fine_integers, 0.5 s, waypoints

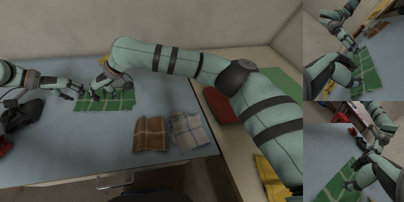R 516 133 190, 0 2 -100, -6 100 2, 41, tips 13 12 104, 18 66 105, 3 66 105. L 537 247 181, 6 -24 -97, -23 94 -25, 29, tips 13 -18 105, 18 -59 105, 4 -60 105. Base. Head -5 38. Camera 227 -6 566, 57 -7 -82, -8 -100 3
51586,13312,19043,937,-31359,-337,4143,1278,1220,10446,1760,6637,10531,305,6608,10548,53710,24673,18137,-3772,30605,-3922,2889,1279,-1820,10463,1774,-5944,10512,373,-5994,10545,0,0,0,-870,6644

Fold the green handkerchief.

51358,18284,18565,920,-31387,-372,4277,1277,1119,10446,1756,6658,10532,305,6708,10548,57417,24448,18518,-2168,31202,-1734,3730,1263,-1408,10478,1777,-6343,10545,371,-6463,10547,-7,-8,-1,-878,6645
